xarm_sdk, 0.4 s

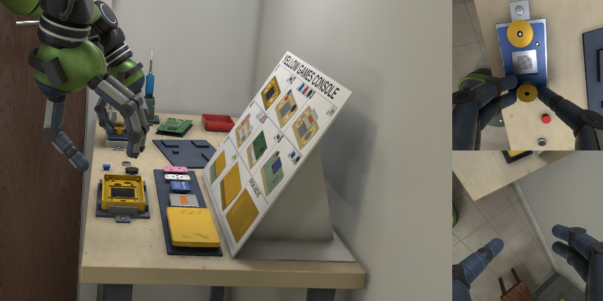R 455 -121 189, 44 10 -89, 90 -3 44, 59, tips 0 -38 145, 12 38 147, -12 38 147. L 236 562 44, -2 -1 -100, 99 16 -2, 24, tips 0 20 144, 12 -21 146, -12 -20 146. Base. Camera 761 -966 443, -17 95 -26, 97 20 9
right.set_servo_cartesian([455.3, -121.4, 188.9, 154.0, -5.8, 90.8])
right.set_gripper_position(400)
right.move_thumb(0.0, -38.5, 145.1)
right.move_index(11.5, 37.9, 146.6)
right.move_middle(-11.5, 37.9, 146.6)
left.set_servo_cartesian([236.0, 561.9, 44.3, -179.0, 0.6, 99.0])
left.set_gripper_position(159)
left.move_thumb(0.0, 20.1, 144.4)
left.move_index(11.5, -20.8, 146.3)
left.move_middle(-11.5, -20.3, 146.3)
base.move(0.0, 0.0, 0.0)

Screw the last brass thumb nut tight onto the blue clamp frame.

right.set_servo_cartesian([455.2, -121.6, 188.9, 153.9, -5.9, 90.9])
right.set_gripper_position(401)
right.move_thumb(0.0, -38.8, 145.1)
right.move_index(11.5, 38.8, 146.4)
right.move_middle(-11.5, 38.8, 146.4)
left.set_servo_cartesian([235.7, 562.0, 45.3, -179.8, -0.1, 136.3])
left.set_gripper_position(124)
left.move_thumb(0.0, 19.4, 144.8)
left.move_index(11.5, -15.5, 146.3)
left.move_middle(-11.5, -14.4, 145.9)
base.move(-0.1, 0.0, 0.0)
